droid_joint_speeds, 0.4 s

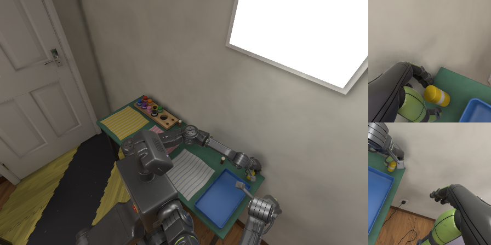R joints 30 119 3 118 114 -73 27, 339 -372 254, 0 0 -100, 100 0 0, 96, tips 15 -12 123, 21 106 124, 4 106 125, -13 107 122, -28 104 102. L joints 95 -14 -93 55 -121 68 -120, 580 -185 50, 10 3 -99, -96 27 -9, 48, tips 15 -15 125, 24 -78 125, 6 -78 126, -10 -41 66, -21 -39 59. Torso joints 234. Base. Camera -120 -431 1076, 42 55 -72, 83 -56 5

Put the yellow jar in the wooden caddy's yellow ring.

[0.00, 0.00, 0.00, 0.00, 0.00, 0.00, 0.00, 0.00, 0.000, 0.000, 0.000, 0.000, 0.000, 0.000, 0.000, 0.000, 0.000, 0.000, 0.000, 0.000, 0.000, 0.000, 0.000, 0.00, 0.00, 0.00, 0.00, 0.00, 0.00, 0.00, 0.61, 0.000, -0.013, 0.000, 0.000, 0.012, 0.000, 0.000, 0.012, 0.000, 0.000, 0.000, 0.000, 0.000, 0.000, 0.000, 0.000, 0.000, 0.000, 0.000]
